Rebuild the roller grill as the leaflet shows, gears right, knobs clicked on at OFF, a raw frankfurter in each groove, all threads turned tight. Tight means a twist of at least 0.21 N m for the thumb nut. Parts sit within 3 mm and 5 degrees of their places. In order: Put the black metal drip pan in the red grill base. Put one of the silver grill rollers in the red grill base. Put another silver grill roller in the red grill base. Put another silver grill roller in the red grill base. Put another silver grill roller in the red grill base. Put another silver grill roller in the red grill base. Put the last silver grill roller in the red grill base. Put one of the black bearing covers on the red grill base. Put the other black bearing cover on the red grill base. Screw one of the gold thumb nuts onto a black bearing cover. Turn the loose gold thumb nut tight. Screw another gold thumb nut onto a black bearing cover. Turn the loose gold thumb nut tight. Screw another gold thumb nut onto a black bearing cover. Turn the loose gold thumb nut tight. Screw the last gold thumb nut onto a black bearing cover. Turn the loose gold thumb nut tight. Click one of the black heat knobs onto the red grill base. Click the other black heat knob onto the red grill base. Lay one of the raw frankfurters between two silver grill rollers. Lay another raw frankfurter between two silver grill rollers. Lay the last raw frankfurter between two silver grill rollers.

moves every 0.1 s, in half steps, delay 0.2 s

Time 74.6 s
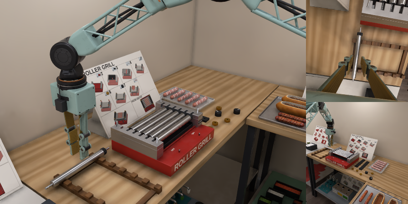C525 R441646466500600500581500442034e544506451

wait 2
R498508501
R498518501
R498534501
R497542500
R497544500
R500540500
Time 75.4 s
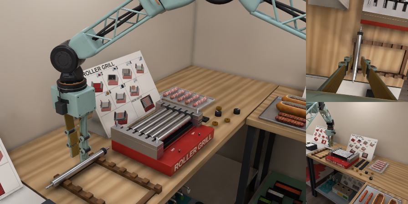C525 R441648466500600500581500442034e543508451

R500528500
R500520500
R500508500
hold
hold
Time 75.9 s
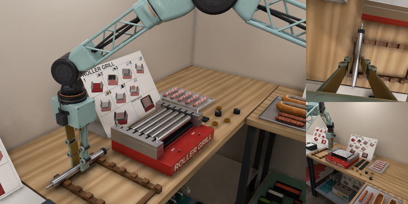C525 R440658466500600500581500442034e541514452

R500500500500502500466
R500500500
R500500500500500500500
hold
hold
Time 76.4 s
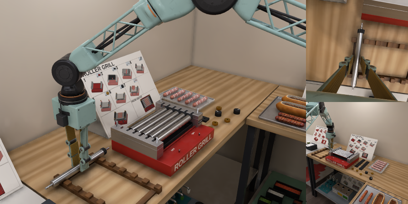C525 R440658466500600500581500441031e541513452

hold
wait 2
R500488500
R500472500
R500446500
R500426500
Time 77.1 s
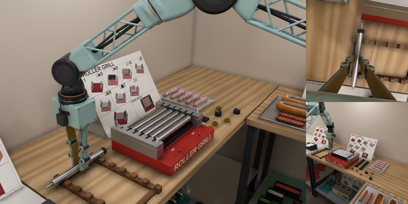C525 R440657466500600500581500441024e541513452

R500406500
R501392502
R505394506497500497500
R513404515498500494500
R528426536494500490500
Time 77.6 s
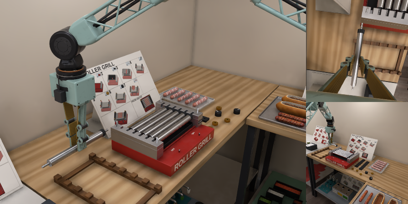C525 R441635467499600500581501442023e546501451

R546450558490500485500
R563472583485502479500
R576488596482502476500
R583500603482502473500
R584500605482500473500
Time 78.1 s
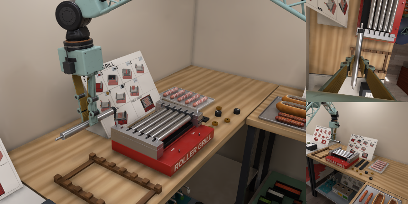C525 R451620480509599493580488442023e551494459

R584498605482500473500
R585500606482500473500
R585500606482502473500
R585502606483500470500
R581506602484500472500
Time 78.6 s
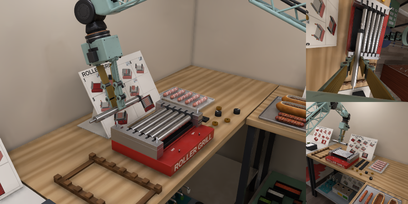C525 R473619506528593478575464445024e553502481

R575514591485500473500
R561532572487500479500
R543550550491498484500
R525562529495498488500
R510564512
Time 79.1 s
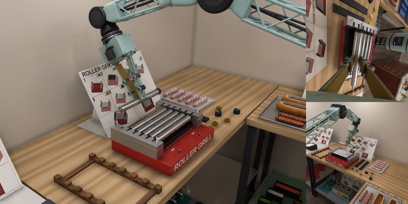C525 R491623528544583465567444450024e554521502

R503552503
R503534500
R501514502
hold
hold
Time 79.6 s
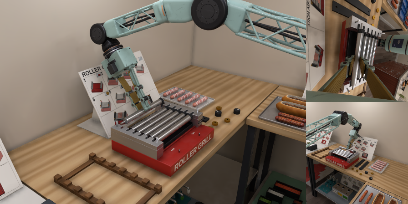C525 R493635531548580464564440452024e552534506

hold
hold
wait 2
R500504500
R497508500
R497516500
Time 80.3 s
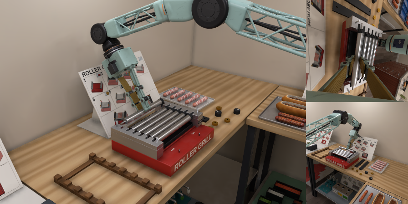C525 R493635531547581465565441452024e552533506

R500520500
R502524499
R500524500
R498518501
R500512500
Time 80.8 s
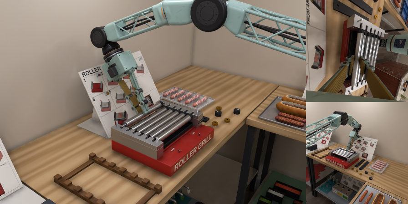C525 R493639531547581465565441452024e552536506

hold
hold
hold
hold
R500500500500500500510
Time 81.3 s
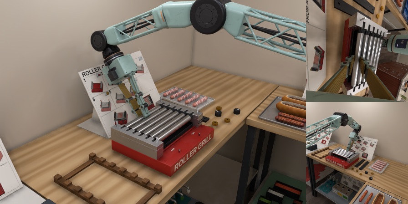C525 R493642531547581465565441452024e551538506

R500502500500500500507
hold
hold
hold
hold
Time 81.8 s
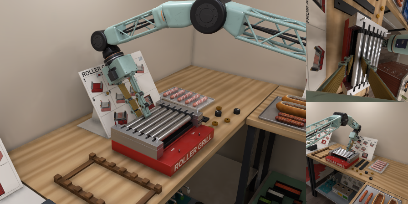C525 R493643531547581465565441452033e551537506

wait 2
R494490505
R488476510
R479460518
R470446523
R476440534501492502500
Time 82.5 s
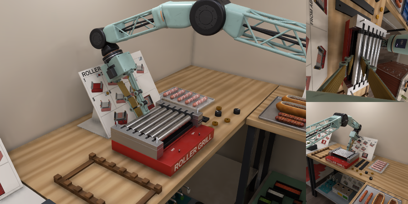C525 R491639532547581465565441451031e551539507

R492438543504482505503
R511450543504474507500
R525470536504472507500
R533486530505472509500
R535488528506472510500
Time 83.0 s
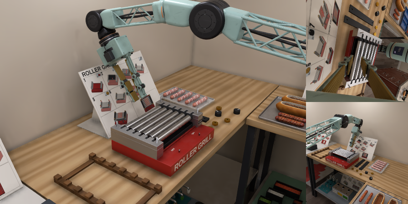C525 R488625542547584473574446459034e551542508

R536486530508470512503
R544488533506466513500
R555488537506460516500
R559490542506456519500
R563490541507454520503
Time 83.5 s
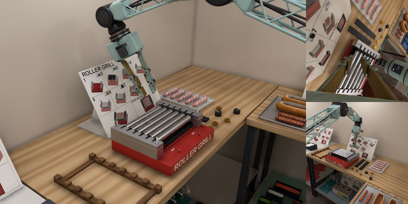C525 R498623549545588486585453477037e558515505

R570488545504450523500
R577486550501444526500
R581486555498442525500
R582486553494442524500
R584488552491442523505
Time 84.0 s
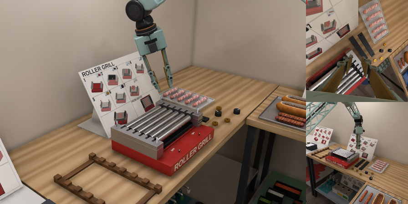C525 R515622560531595504594469516040e576483502

R580490550490444522500
R573494546489448518500
R567502545489452515500
R561520540489458512500
R553538534489466509500
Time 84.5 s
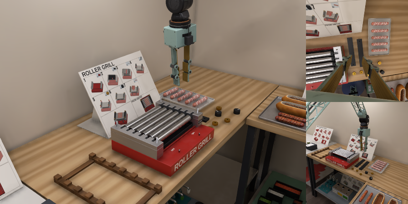C525 R538620574507600506574491566045e600463507

R531566521491478505500
R513584510496490501500
R503586500
R502578499
R500556500
